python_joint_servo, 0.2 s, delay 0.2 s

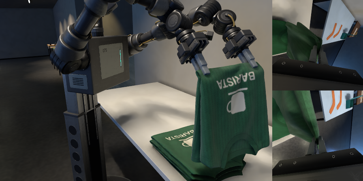R joints 137 6 -136 93 -70 7 -67, 647 -243 420, 52 -42 -74, 58 -46 67, 9. L joints 112 -14 -115 27 -48 28 23, 780 -80 420, 53 -42 -74, 57 -46 68, 8. Torso joints 763. Base. Camera 765 -910 555, -46 84 -28, 88 47 -4
right.servo_j([2.399, 0.109, -2.375, 1.628, -1.222, 0.122, -1.175])
right.gripper.move(0.009)
left.servo_j([1.952, -0.250, -2.002, 0.464, -0.833, 0.497, 0.393])
left.gripper.move(0.008)
torso.move(0.763)
base.move(0.000, 0.000, 0.000)

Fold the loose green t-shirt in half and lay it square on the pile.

right.servo_j([2.349, 0.118, -2.406, 1.623, -1.205, -0.008, -1.175])
right.gripper.move(0.005)
left.servo_j([1.888, -0.277, -1.994, 0.400, -0.742, 0.435, 0.400])
left.gripper.move(0.004)
